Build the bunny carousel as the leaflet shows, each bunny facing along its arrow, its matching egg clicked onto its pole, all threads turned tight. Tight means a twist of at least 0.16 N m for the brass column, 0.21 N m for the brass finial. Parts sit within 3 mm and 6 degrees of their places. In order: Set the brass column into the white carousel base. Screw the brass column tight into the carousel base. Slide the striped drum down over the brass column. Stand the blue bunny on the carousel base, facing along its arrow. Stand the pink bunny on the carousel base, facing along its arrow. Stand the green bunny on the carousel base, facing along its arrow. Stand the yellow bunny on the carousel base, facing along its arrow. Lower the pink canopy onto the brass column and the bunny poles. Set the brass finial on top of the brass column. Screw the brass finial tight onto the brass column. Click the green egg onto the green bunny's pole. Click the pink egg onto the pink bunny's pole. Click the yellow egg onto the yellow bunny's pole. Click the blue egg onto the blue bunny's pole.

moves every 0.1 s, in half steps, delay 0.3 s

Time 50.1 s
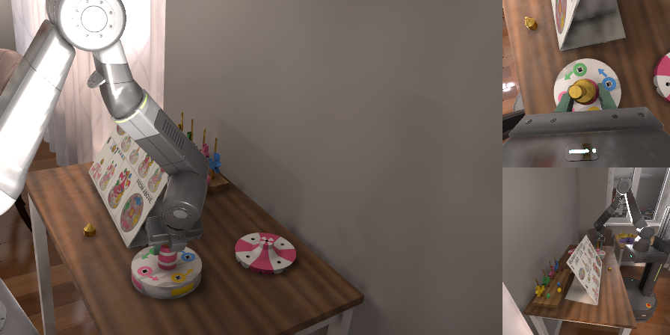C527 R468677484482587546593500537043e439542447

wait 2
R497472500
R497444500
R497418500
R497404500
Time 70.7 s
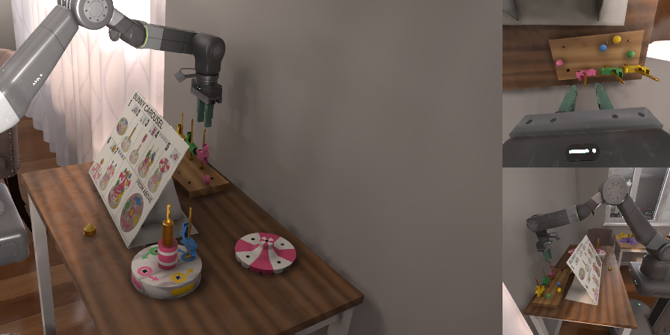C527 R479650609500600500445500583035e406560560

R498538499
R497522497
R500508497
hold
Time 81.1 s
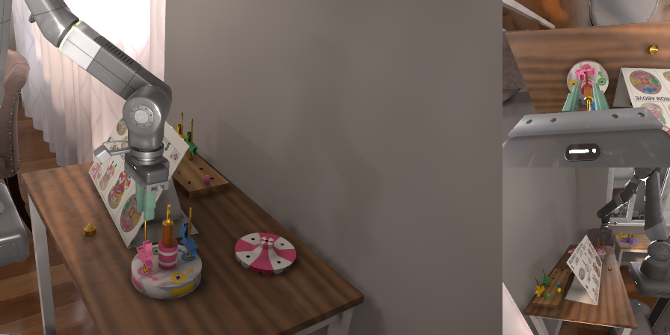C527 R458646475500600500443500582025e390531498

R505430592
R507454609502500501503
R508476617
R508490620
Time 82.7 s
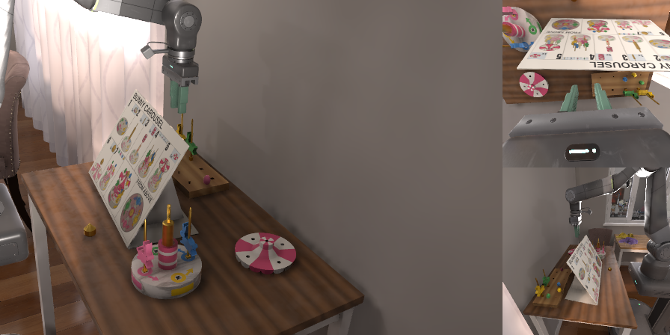C527 R464621562499600500444500583031e383531525

R508502617500500500503
R508504617
R508514617
R506524613503500500504
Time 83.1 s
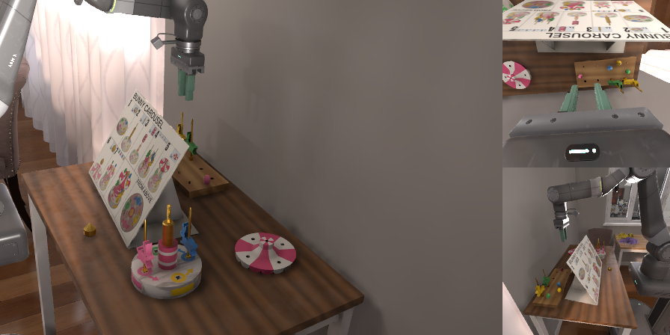C527 R466621588500600500445500583031e389538539

R506540600
R506556582
R504574555
R502582532
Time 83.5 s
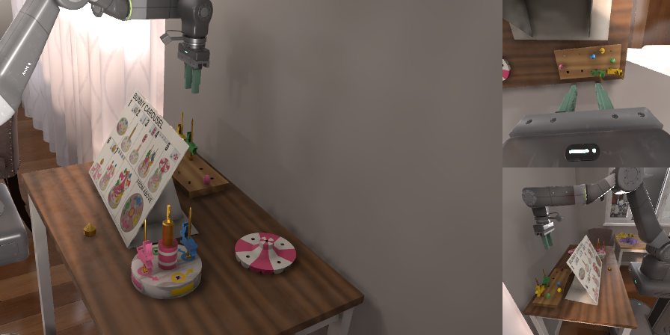C527 R468625613500600500445500583035e395549555

R500574513
R499560502
R500540497
R500522497
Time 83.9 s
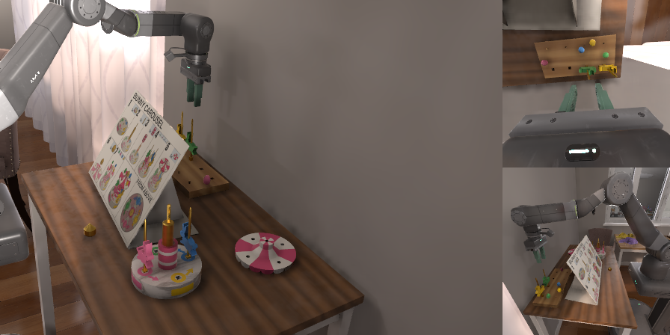C527 R469642624500600500445500583035e400560565

R500508497
hold
hold
hold
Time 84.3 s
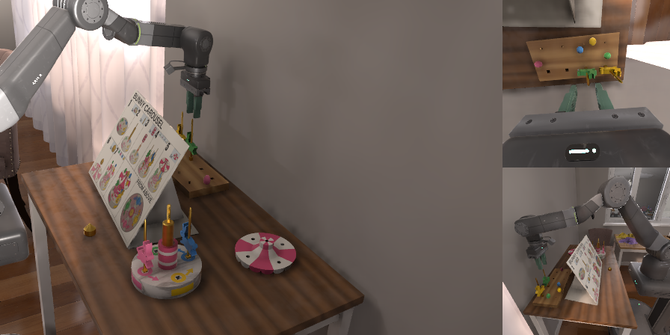C527 R469649625500600500445500583035e401563567

hold
hold
R499498494
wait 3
R500518497
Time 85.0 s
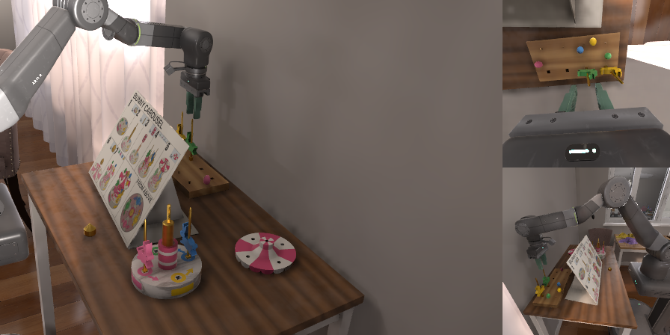C527 R469650624500600500445500583035e401563567

R500540497
R498554499
R498552499
R497538497
R500522497
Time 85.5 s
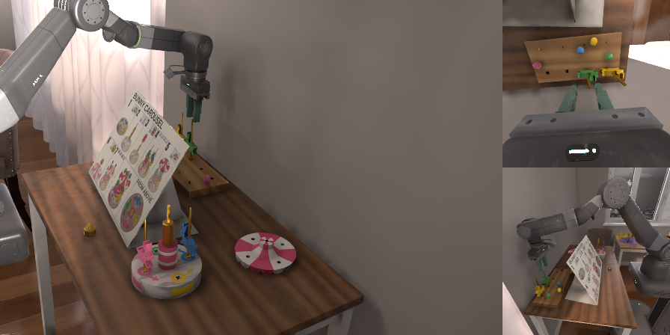C527 R469654624500600500445500583035e402564568

R500508497
hold
hold
R498498499500502500465
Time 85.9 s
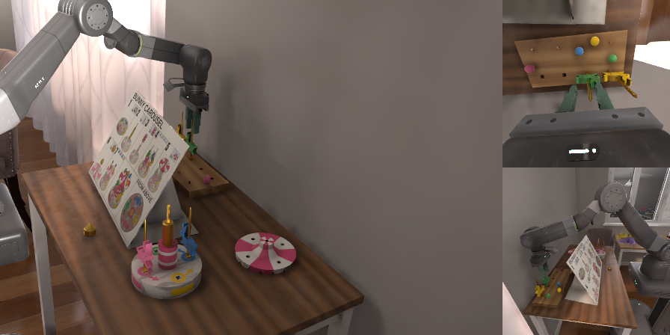C527 R469663624500600500445500583035e403567570

hold
hold
hold
hold
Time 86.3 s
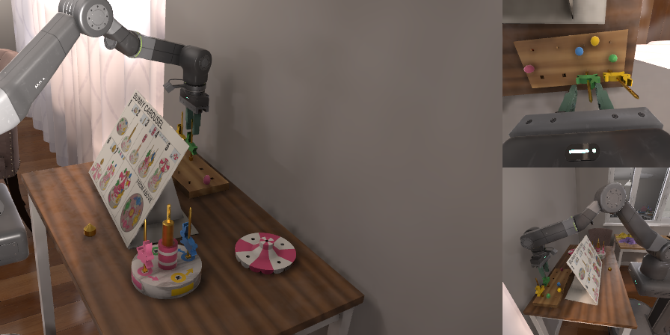C527 R469663624500600500445500584035e403567570

hold
hold
hold
hold
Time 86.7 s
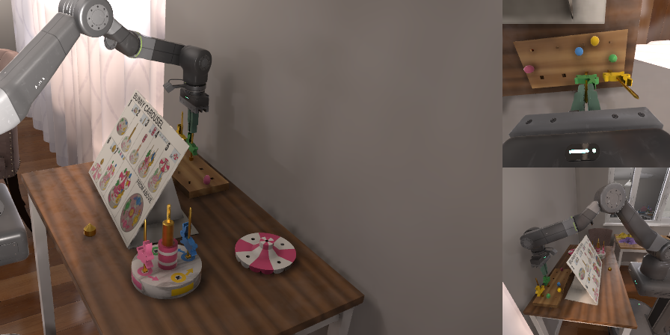C527 R469663624500600500445500584005e403567570

hold
R500472497
R500442497
R500414497
R498398499
R498384499
R500378497
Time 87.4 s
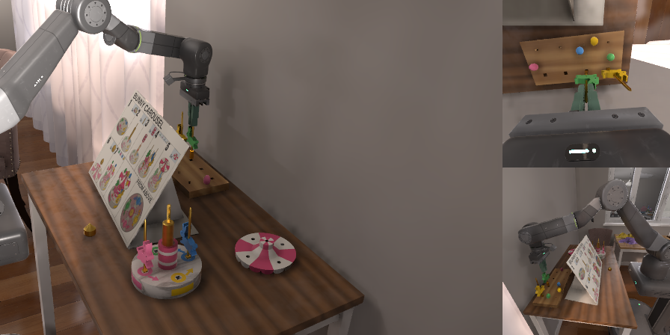C527 R469655624500600500445500584005e402565568

R498378496
R498378493500498500500
R497384475500492500500
R498392452500484500500
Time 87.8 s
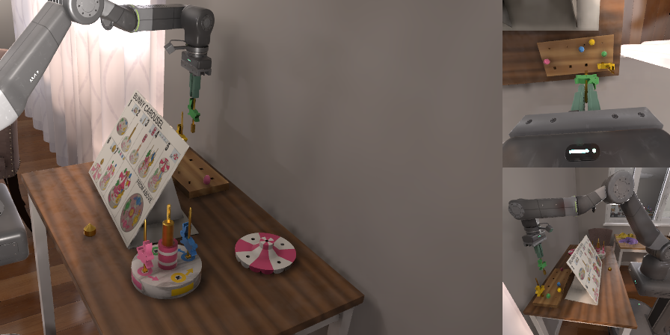C527 R469630624500600500445500584005e399559565

R495410424500474500500
R494430403500466500500
R491450387500462500500
R490466382500460500500
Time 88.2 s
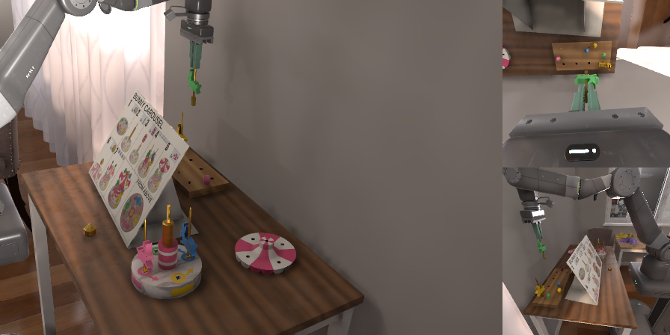C527 R468607617500600500438500579005e397554560

R492476380498458499500
R493480378497458500500
R491482377499458502500
R490482379500458500500
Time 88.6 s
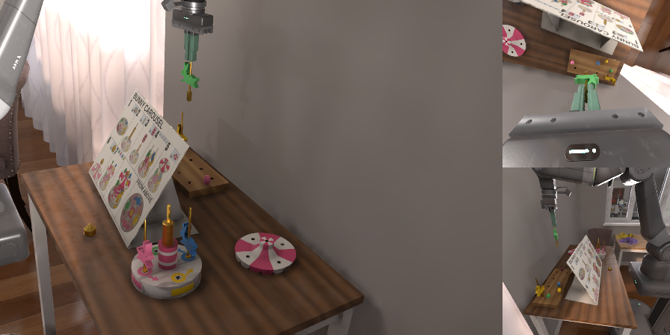C527 R467597593500600501418500558005e390540544

R490480379498458499500
R490480379498458499500
R490482379499458502500
R490482379499458502500
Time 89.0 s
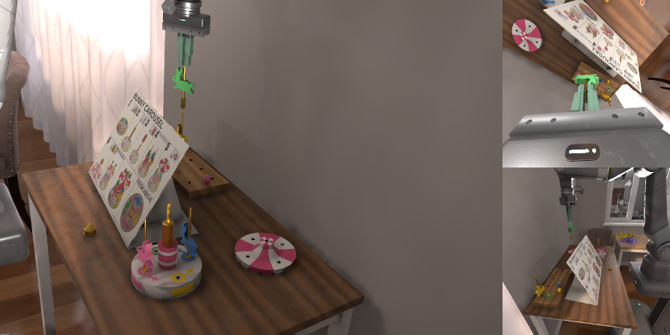C527 R465593567500600501404500529005e383532528

R492482380498458499500
R492482380498456499500
R490482379498456499500
R490486379498458499500
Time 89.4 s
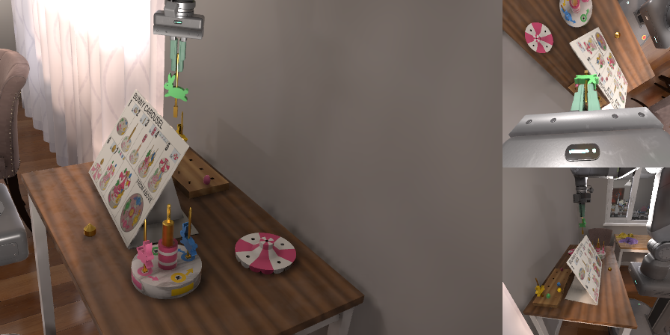C527 R464590541500600500400500498005e376527517

R490498382499458502500
R492514386499460502500
R494536400498466499500
R493556422498472499500
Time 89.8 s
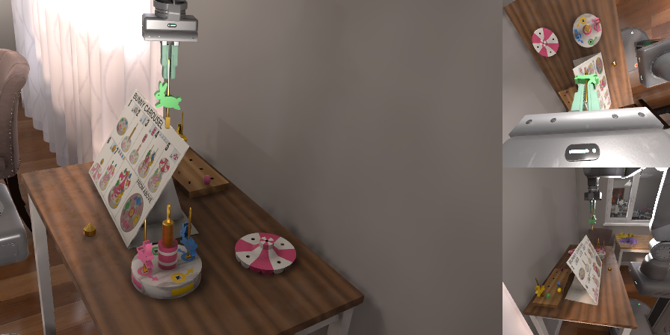C527 R462587515501600500406500467005e370525508

R495576452498482499500
R498590477498490499500
R498596493
R500598500
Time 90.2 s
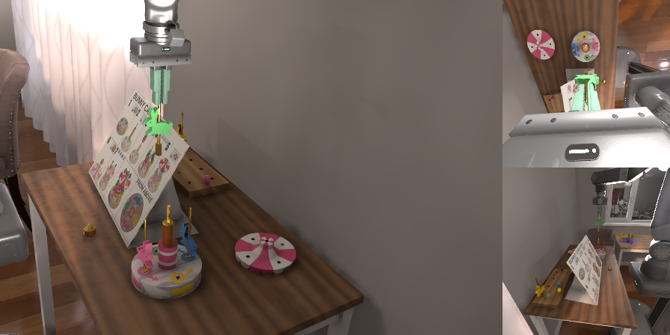C527 R461596495500600500416500445005e369524504

R499598502
R499596502
R499596502500500500500
R499596502
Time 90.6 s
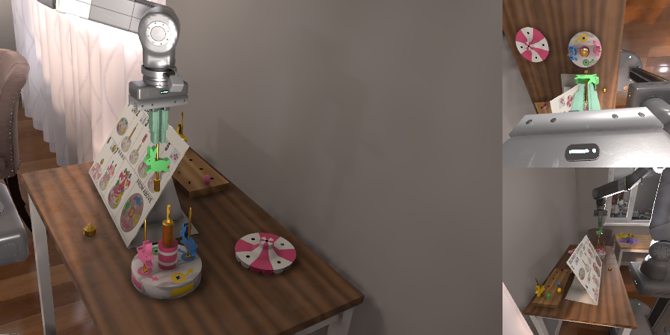C527 R461618493501600499418500443005e374525504

R497592500
R497584500
R497564500
R499544502
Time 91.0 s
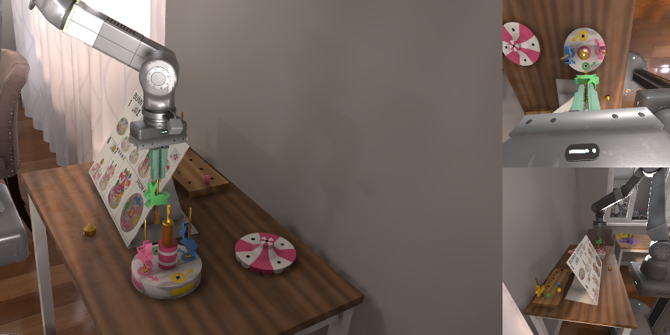C527 R461639493500600499418500443005e383528504

R497528500
R497518500
R497508500
hold
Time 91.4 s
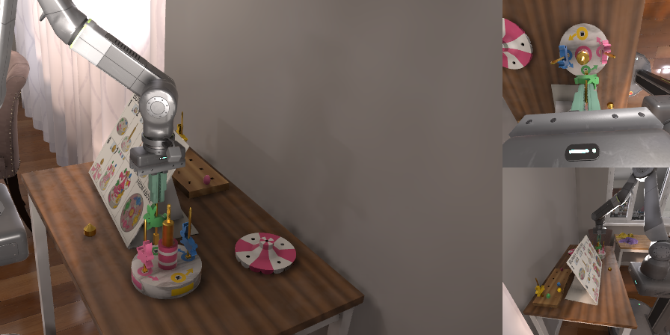C527 R461652493500600499418500443005e392532505

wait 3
R496498502
R497498503
hold
hold
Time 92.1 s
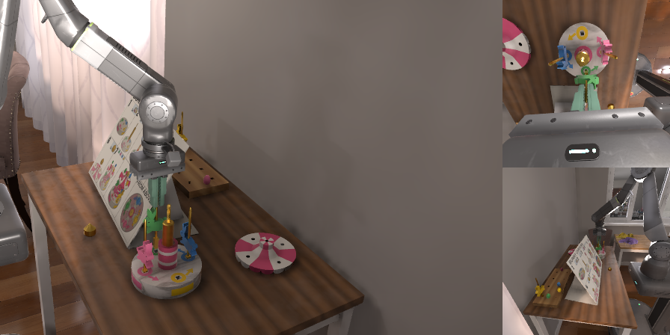C527 R461654493500600499418500443005e393533505

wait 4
R497500500
R500504500
R500510500
R497514500
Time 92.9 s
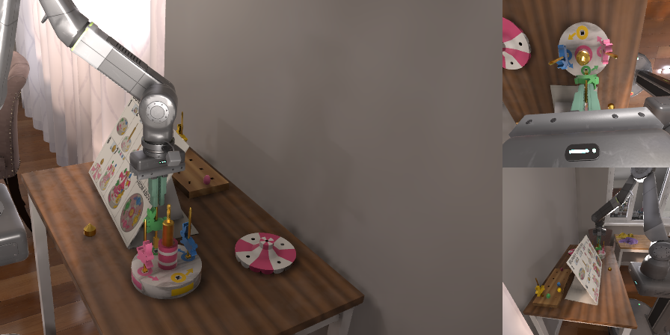C527 R461654494500600499418500443005e393532505

R497514500
R499510502
R497506500
hold
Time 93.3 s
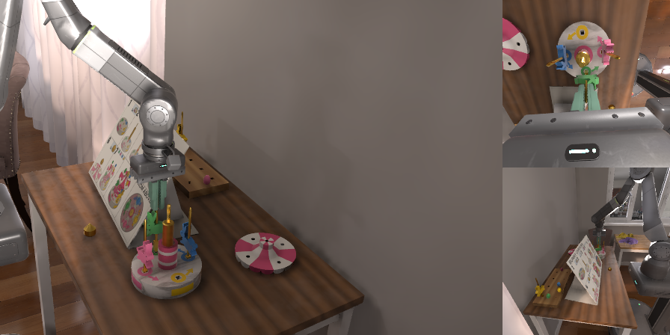C527 R461656494500600499418500443005e395533505

hold
hold
R499510502
R499522502
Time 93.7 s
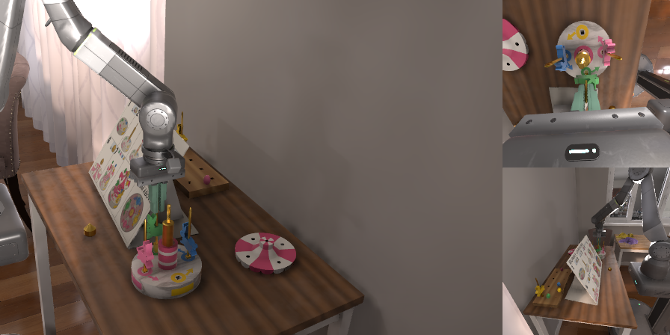C527 R461658494501600499418500443005e396534506

R499524502
R497516500
hold
hold
R498500499500500500520
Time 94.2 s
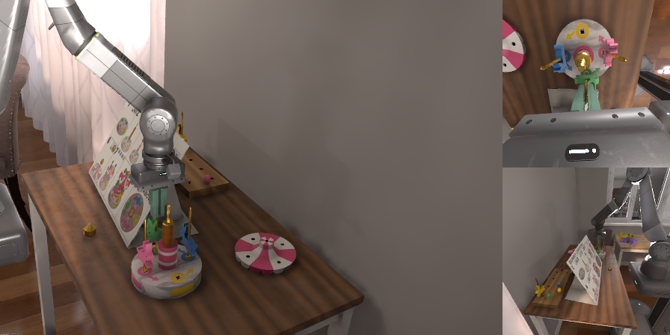C527 R461662494500600499418500443005e399535506

hold
hold
hold
hold
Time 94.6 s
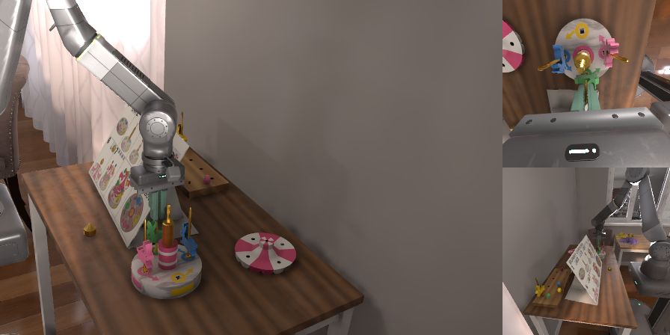C527 R461662494501600500418500443005e399536506

hold
hold
hold
R499498502
